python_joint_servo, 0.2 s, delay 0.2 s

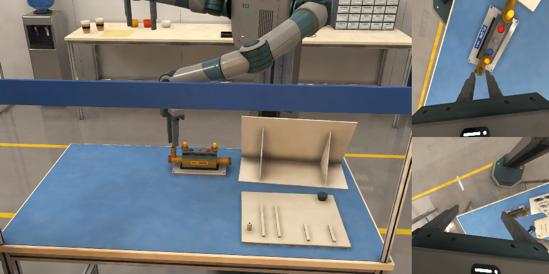R joints 112 80 -80 127 -67 113 -128, 385 -436 518, 0 0 -100, 0 100 0, 128. L joints 78 -4 -107 71 -96 70 -129, 589 -124 122, 0 0 -100, 46 89 0, 30. Torso joints 928. Base. Camera 1743 804 889, -74 -49 -45, -55 83 0
right.servo_j([1.953, 1.392, -1.390, 2.212, -1.163, 1.965, -2.233])
right.gripper.move(0.128)
left.servo_j([1.369, -0.061, -1.876, 1.248, -1.684, 1.227, -2.258])
left.gripper.move(0.030)
torso.move(0.928)
base.move(0.000, 0.000, 0.000)

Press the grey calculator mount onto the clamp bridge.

right.servo_j([1.953, 1.390, -1.390, 2.213, -1.162, 1.965, -2.231])
left.servo_j([1.463, 0.110, -1.836, 1.454, -1.648, 1.280, -2.015])
left.gripper.move(0.044)
